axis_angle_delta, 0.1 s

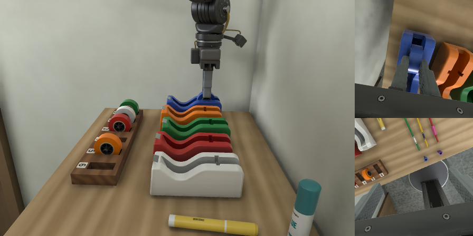R 451 75 310, 0 0 -100, 0 -100 0, 110. L 544 593 76, 1 0 -100, 22 -97 0, 18. Camera 631 -122 294, -21 90 -38, 97 23 2

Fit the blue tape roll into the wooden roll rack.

right position: 0.0 0.0 0.0
left position: 0.0 -0.1 1.7; rotation: 0.99 -0.07 0.15 0.1; gripper: 0.0
